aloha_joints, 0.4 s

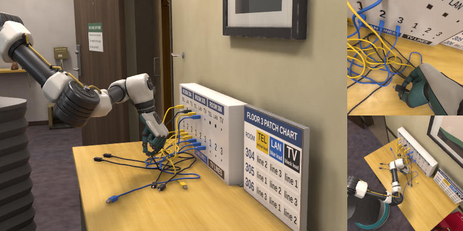R joints -11 55 112 40 -91 92, 343 -453 79, -8 40 -91, 25 -88 -41, 2, tips 16 35 124, 16 60 125, 6 45 63, -11 42 56, -22 42 51. Torso joints 444. Base. Camera -933 -1306 496, 84 50 -19, 51 -86 -2
[-0.189, 0.957, 1.956, 0.701, -1.590, 1.611, 0.02, 0.016, 0.035, 0.124, 0.016, 0.060, 0.125, 0.006, 0.045, 0.063, -0.011, 0.042, 0.056, -0.022, 0.042, 0.051, 0.444, 0.000, 0.000, 0.000]

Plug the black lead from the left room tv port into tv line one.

[-0.084, 0.804, 1.898, 0.455, -1.743, 1.755, 0.00, 0.018, 0.045, 0.121, 0.018, 0.048, 0.121, 0.006, 0.044, 0.062, -0.011, 0.043, 0.056, -0.021, 0.042, 0.051, 0.444, 0.000, 0.000, 0.000]
